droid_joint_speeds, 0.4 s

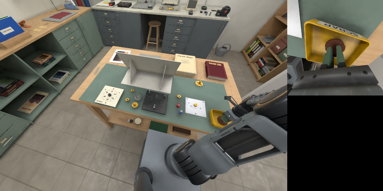R joints 42 18 120 0 42 -70, 345 -260 50, 0 0 -100, 47 -88 0, 12. Torso joints 474. Camera 9 184 630, 55 14 -83, 25 -97 0

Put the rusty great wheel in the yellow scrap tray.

[0.00, -0.01, 0.00, 0.00, 0.00, 0.00, 0.76, 0.000]
